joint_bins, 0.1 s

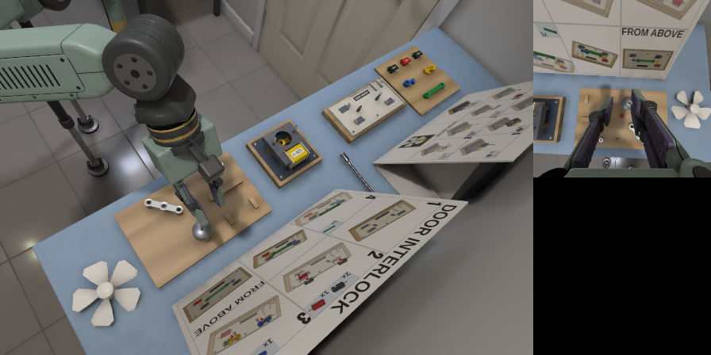R joints 35 106 -73 93 -91 88 47, 813 153 152, 42 11 -90, 25 -97 0, 29. Torso joints 591. Camera 979 96 642, -32 31 -90, 42 89 16

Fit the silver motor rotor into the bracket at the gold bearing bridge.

130 125 126 130 127 125 126 61 128
